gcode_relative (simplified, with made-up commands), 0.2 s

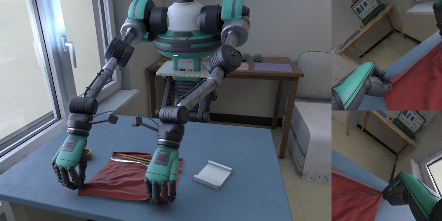R 731 -139 30, -1 5 -100, 100 -1 -1, 0, tips 12 43 124, 18 51 126, 3 48 125, -12 47 121, -28 49 109. L 712 78 20, 0 -5 -100, -100 -1 0, 0, tips 15 -39 124, 23 -50 126, 4 -49 125, -12 -47 122, -28 -49 110. Base. Camera 1180 264 478, -88 -29 -39, -30 95 -3

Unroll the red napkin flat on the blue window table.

T1 G91 G1 X-3.9 Y-0.3 Z-7.5
T2 G91 G1 X0.1 Y-0.1 Z-0.8
